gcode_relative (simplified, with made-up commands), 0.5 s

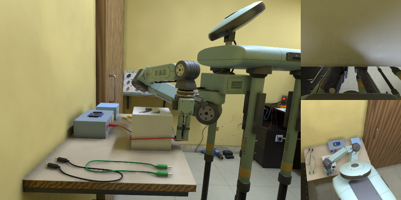R 423 138 49, 1 -1 -100, -23 -97 1, 11. Base. Camera 747 804 307, -28 -95 -17, -96 27 4

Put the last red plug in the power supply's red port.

G91 G1 X19.2 Y-5.4 Z-0.3 A0.0 B0.0 C0.0 S0.1
